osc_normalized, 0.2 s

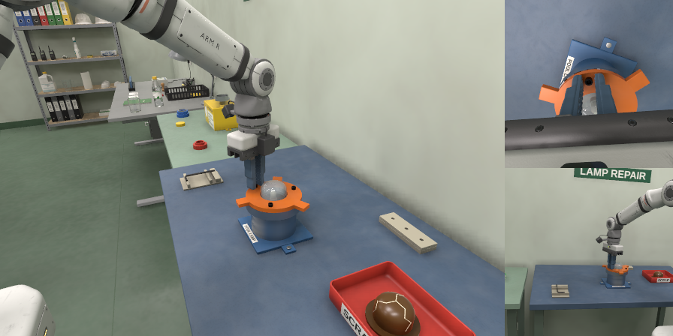R 594 240 109, -1 0 -100, 92 39 -1, 15. Camera 385 -311 419, 31 85 -42, 93 -36 -4

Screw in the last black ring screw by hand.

[0.001, 0.001, 0.005, 0.007, -0.011, 0.705, 0.73]
